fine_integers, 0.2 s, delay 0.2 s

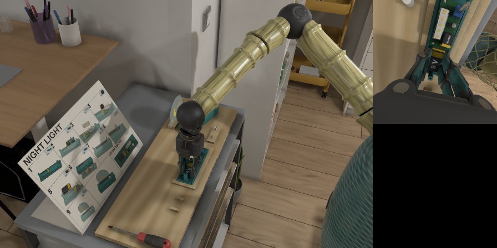R 642 98 58, 1 0 -100, -98 -21 -1, 25. Camera 174 845 1026, 41 -63 -66, -84 -54 0
64228,9849,5819,-24388,19689,-92,2512

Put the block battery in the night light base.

64186,9901,4699,-24392,19686,-73,30
